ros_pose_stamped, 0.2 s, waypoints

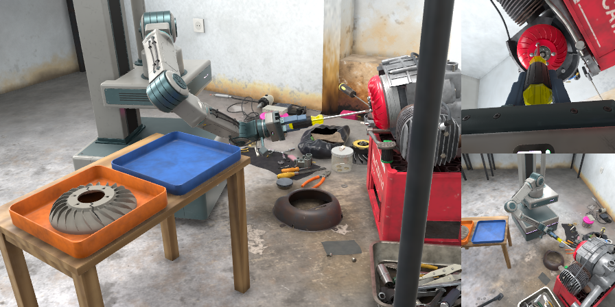R 566 -66 360, 97 13 18, 8 56 -83, 31. Base. Camera 746 -1589 952, -25 87 -42, 97 25 -6
pose: {position: {x: 0.5658, y: -0.0664, z: 0.3595}, orientation: {x: -0.344, y: 0.540, z: -0.320, w: 0.698}}
gripper: {position: 0.0308}
base: {forward: 0.0000, left: 0.0000, turn_left: 0.000}

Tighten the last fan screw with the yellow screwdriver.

pose: {position: {x: 0.5666, y: -0.0670, z: 0.3613}, orientation: {x: -0.306, y: 0.557, z: -0.274, w: 0.722}}
gripper: {position: 0.0211}
